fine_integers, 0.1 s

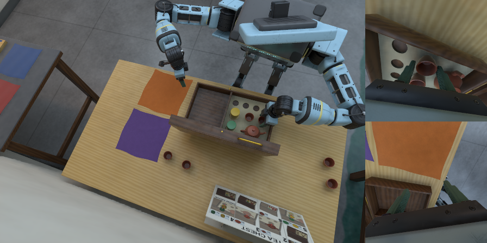R 438 -331 136, -5 7 -100, -82 -58 0, 87. L 438 145 43, 10 -24 -97, 94 34 1, 53. Base. Camera 962 108 1222, -25 -27 -93, -49 86 -11
43808,-33114,13624,-27479,14256,1194,8662,43761,14518,4274,16771,23818,-2114,5344,0,0,0

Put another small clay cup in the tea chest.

43812,-33112,13620,-27478,14256,1195,8662,43749,14588,4674,16772,23818,-2112,6144,10,2,0
